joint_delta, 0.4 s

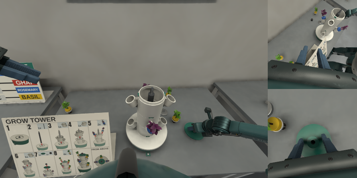R joints 50 74 -92 104 -139 37 55, 417 -388 27, 42 1 -91, 0 -100 0, 55. L joints 73 85 -46 114 122 -79 151, 397 290 444, 30 -60 -74, -89 -46 1, 30. Torso joints 430. Base. Camera 113 -4 626, 75 -4 -66, -5 -100 0

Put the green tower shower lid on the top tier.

R500500500500500500500455 B500500500
